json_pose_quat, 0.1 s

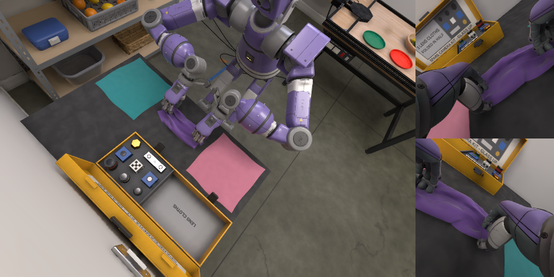R 457 -80 816, 3 0 -100, 100 -4 3, 27, tips 15 27 124, 21 69 126, 4 68 125, -13 61 122. L 466 88 816, 3 0 -100, -100 5 -3, 27, tips 15 -26 124, 21 -70 126, 4 -67 125, -12 -64 122. Base. Camera 871 248 1663, -44 -13 -89, -65 73 21
{"right": {"position": [0.457, -0.080, 0.816], "rotation": [0.010, 0.723, 0.691, 0.012], "gripper": 0.027, "thumb": [0.015, 0.027, 0.124], "index": [0.021, 0.069, 0.126], "middle": [0.004, 0.068, 0.125], "ring": [-0.013, 0.061, 0.122]}, "left": {"position": [0.466, 0.088, 0.816], "rotation": [0.011, -0.690, 0.723, -0.013], "gripper": 0.027, "thumb": [0.015, -0.026, 0.124], "index": [0.021, -0.070, 0.126], "middle": [0.004, -0.067, 0.125], "ring": [-0.012, -0.064, 0.122]}, "base": [0.000, 0.000, 0.000]}

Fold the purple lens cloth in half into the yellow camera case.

{"right": {"position": [0.452, -0.080, 0.812], "rotation": [0.007, 0.722, 0.691, 0.008], "gripper": 0.018, "thumb": [0.015, 0.031, 0.125], "index": [0.021, 0.062, 0.126], "middle": [0.004, 0.063, 0.125], "ring": [-0.013, 0.055, 0.121]}, "left": {"position": [0.460, 0.088, 0.812], "rotation": [0.008, -0.690, 0.723, -0.007], "gripper": 0.019, "thumb": [0.015, -0.030, 0.124], "index": [0.021, -0.067, 0.125], "middle": [0.004, -0.062, 0.125], "ring": [-0.012, -0.059, 0.122]}}
